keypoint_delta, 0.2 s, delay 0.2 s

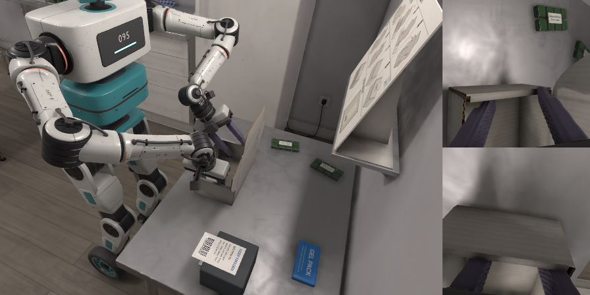R 10 722 675, 16 92 36, -92 1 39, 56. L 92 677 811, 64 77 -6, 76 -64 -12, 63. Base. Camera 741, 3 64 77, 100 -5 0

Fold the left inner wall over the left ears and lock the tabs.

R506499504505500500497500504 L505487491489515508490501509 B500500500
